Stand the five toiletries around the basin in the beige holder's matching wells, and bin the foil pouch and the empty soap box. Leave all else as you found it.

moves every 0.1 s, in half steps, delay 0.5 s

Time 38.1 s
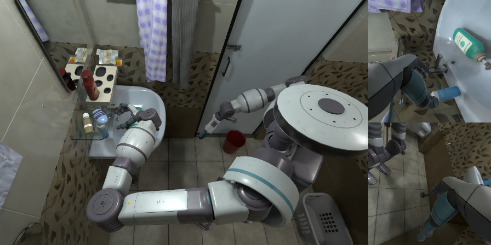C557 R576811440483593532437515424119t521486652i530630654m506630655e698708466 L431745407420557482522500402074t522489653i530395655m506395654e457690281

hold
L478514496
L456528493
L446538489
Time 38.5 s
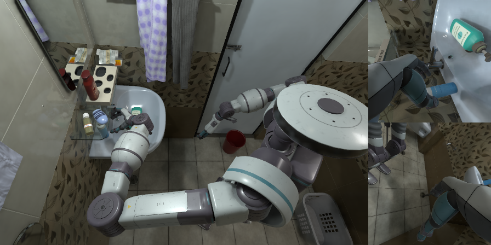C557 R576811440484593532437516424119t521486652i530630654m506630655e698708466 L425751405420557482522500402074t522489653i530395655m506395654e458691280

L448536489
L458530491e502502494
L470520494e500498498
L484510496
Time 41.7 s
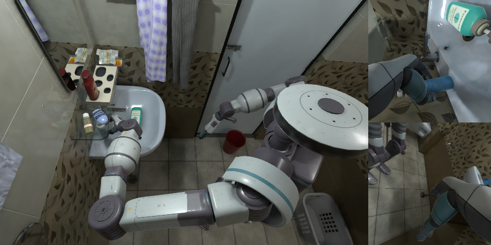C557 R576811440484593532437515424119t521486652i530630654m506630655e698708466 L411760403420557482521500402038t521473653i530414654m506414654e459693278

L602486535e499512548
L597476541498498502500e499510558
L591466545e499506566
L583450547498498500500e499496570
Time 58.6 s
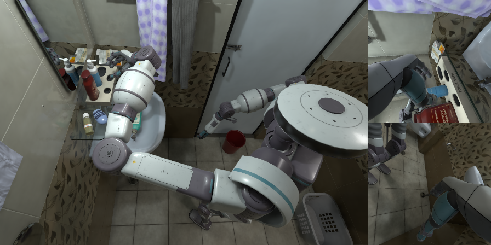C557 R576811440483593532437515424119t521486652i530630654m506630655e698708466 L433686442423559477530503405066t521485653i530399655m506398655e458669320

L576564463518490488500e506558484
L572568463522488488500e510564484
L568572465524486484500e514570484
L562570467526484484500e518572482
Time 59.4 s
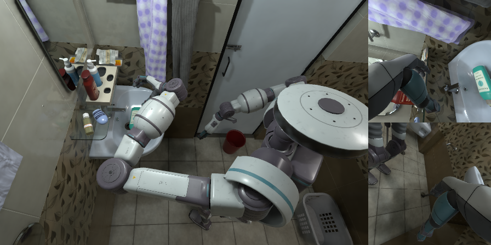C557 R576811440483593532437515424119t521486652i530630654m506630655e698708466 L469713427435575489542524412099t521502653i530383655m506382655e460692310

L518558482526480484500e524560474
L512558484526480482500
L506560486524480482500
L500550492524480482500
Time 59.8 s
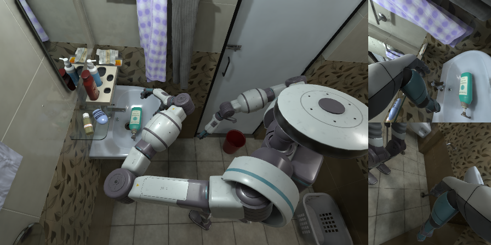C557 R576812440484593532437515424119t521486652i530630654m506630655e698708466 L479728422446584499557535426099t521502653i530383655m506382655e464708305

L494552494524480482500e526542470
L490552496524480482500e524538468
L482548500524480480500e524538470
L476548504524480478500e524538472
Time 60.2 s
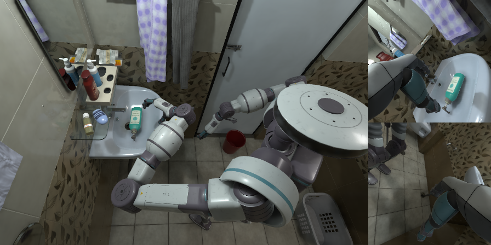C557 R576811440484593532437515424119t521486652i530630654m506630655e698708466 L482740419456590508572540443099t521502653i530382655m506382655e470721299

L468544508524480478500e522532476
L462540509522480480500e520526480
L456540513522482478500e518524484
L450536517522482476500e516522488
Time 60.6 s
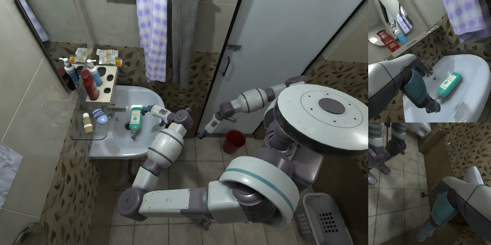C557 R576811440483593532437515424119t521486652i530630654m506630655e698708466 L481752418467592520585538462099t521502653i530382655m506382655e476730293

L440534521520480476500e514518494
L432530525520480476500e512512502
L428532529518482474500e510510508
L426534533518484474500e510510516
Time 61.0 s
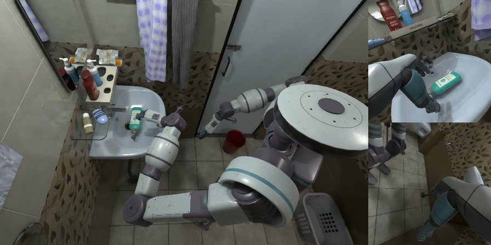C557 R576811440483593532437515424119t521486652i530630654m506630655e698708466 L473761421479592532594528482099t521502653i530382655m506382655e480736289

L439544539514488482500e512514526
L461556541508492490500e516516532
L484554536504496496500
L496538526502498500500
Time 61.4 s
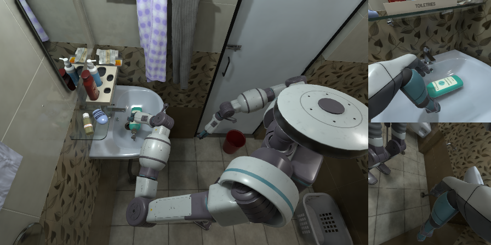C557 R576811440484593532437515424119t521486652i530630654m506630655e698708466 L459768427491590543599510499099t521502653i530382655m506382655e483739289

L502524512
hold
hold
hold
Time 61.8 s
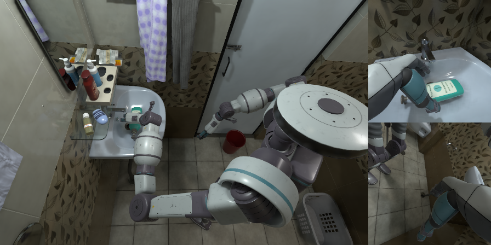C557 R576811440484593532437516424119t521486652i530630654m506630655e698708466 L450778435497587549600500506099t521502653i530382655m506382655e486742295

L504524514
L506544528500502500500
L506556534e514512530
L500552532e512508530
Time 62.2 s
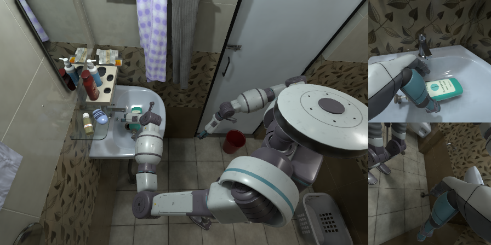C557 R576811440483593532437515424119t521486652i530630654m506630655e698708466 L450781437497587549600500506099t521502653i530382655m506382655e487743297

L500546526
L500534518
L500516510
hold
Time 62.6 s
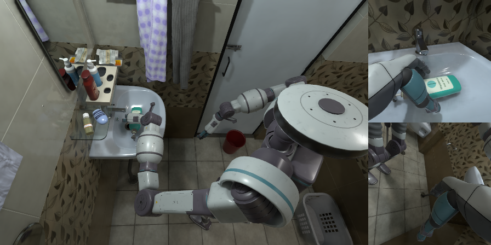C557 R576811440484593532437515424119t521486652i530630654m506630655e698708466 L450789441498587549600500505099t521502653i530382655m506382655e489745301

hold
hold
Lt500499500i499501500m500501500
Lt500495500i499504500m500504500
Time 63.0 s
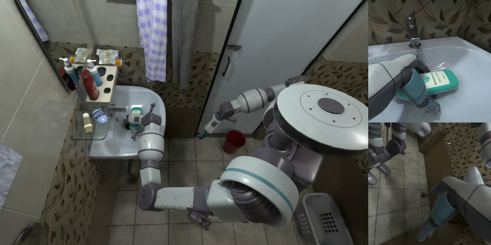C557 R576811440484593532437516424119t521486652i530630654m506630655e698708466 L450797446497587549600500505099t521502653i530382655m506382655e492747305

Li500504500
Lt500496500i500504500m500504500
Lt500496500i500498500m500505500
Lt500496500
Lt500496500m500500499
Lt500496500
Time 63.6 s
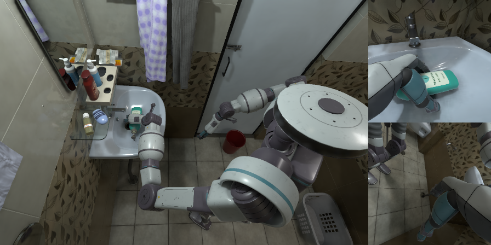C557 R576811440484593532437515424119t521486652i530630654m506630655e698708466 L450797446497587549600500505092t521498653i530385655m506385655e492747305

Lt500496500m500499500
Lt500496500i500499500
Lt500496500
hold
Lt500497500i500499500
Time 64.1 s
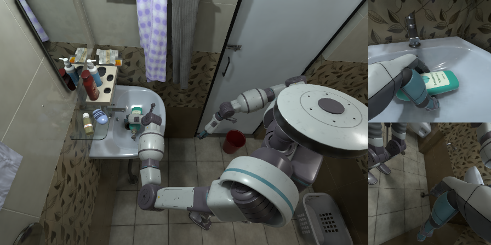C557 R576811440484593532437515424119t521486652i530630654m506630655e698708466 L450797446497587549600500505087t521493653i530383655m506387654e492747305

Lt500497500
Lt500497500
Lt500497500i500499500
hold
Lt500498500
hold
